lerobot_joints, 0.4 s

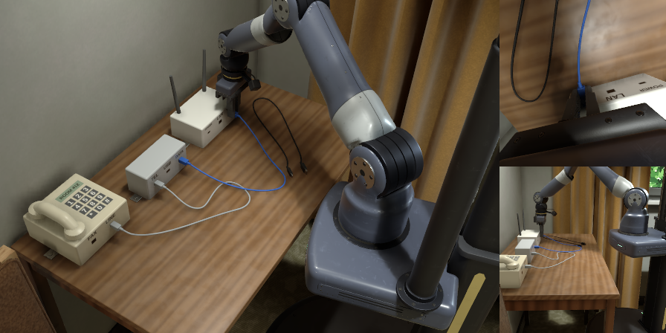R joints 38 61 66 1 53 -26, 499 -344 830, 1 0 -100, 23 97 1, 13. Torso joints 523. Camera 64 867 1842, 22 -69 -69, -95 -32 2
{"j1.pos": 38.3, "j2.pos": 61.2, "j3.pos": 65.7, "j4.pos": 0.8, "j5.pos": 52.8, "j6.pos": -25.6, "grip.pos": 12, "t1.pos": 522.7}

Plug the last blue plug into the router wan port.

{"j1.pos": 38.4, "j2.pos": 61.1, "j3.pos": 66.0, "j4.pos": 0.8, "j5.pos": 52.4, "j6.pos": -25.7, "grip.pos": 25, "t1.pos": 522.7}
